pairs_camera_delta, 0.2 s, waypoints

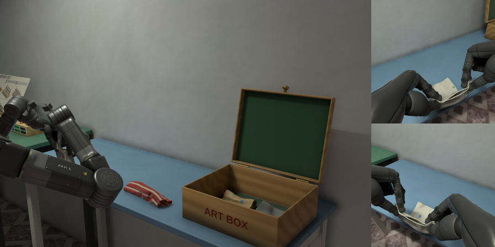R -434 108 1487, -35 81 47, 59 -20 79, 0, tips 14 40 125, 24 50 126, 2 50 126, -10 43 56, -22 42 51. L -504 95 1545, 32 94 -7, -69 18 -70, 0, tips 15 -39 126, 26 -48 125, 9 -51 127, -10 -43 56, -22 -42 51. Base. Camera 615, -1 -97 -25

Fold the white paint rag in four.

R: position x=-5 y=+2 z=-8 rotation rx=+0.4 ry=+0.1 rz=-0.3 thumb thumb_x=+4 thumb_y=+25 thumb_z=-11 index index_x=-4 index_y=-13 index_z=-5 middle middle_x=+3 middle_y=-12 middle_z=-7 ring ring_x=+0 ring_y=+0 ring_z=+0 little little_x=+0 little_y=+0 little_z=+0 | L: position x=-6 y=+2 z=-8 thumb thumb_x=+2 thumb_y=-27 thumb_z=-11 index index_x=-5 index_y=+11 index_z=-4 middle middle_x=-4 middle_y=+13 middle_z=-7 ring ring_x=+0 ring_y=+0 ring_z=+0 little little_x=+0 little_y=+0 little_z=+0
